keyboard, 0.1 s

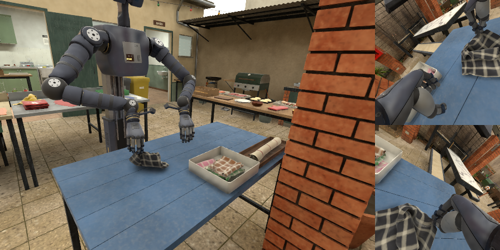R -204 408 795, 3 100 -7, 39 -7 -92, 0, tips 15 41 125, 21 51 126, 6 49 126, -13 47 121, -28 49 109. L -8 416 981, -3 99 -10, -26 9 96, 44, tips 15 -17 124, 21 -76 125, 4 -76 125, -13 -77 122, -28 -79 109. Base. Camera 529, 1 32 95, 100 -4 0

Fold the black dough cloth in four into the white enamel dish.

L> x1
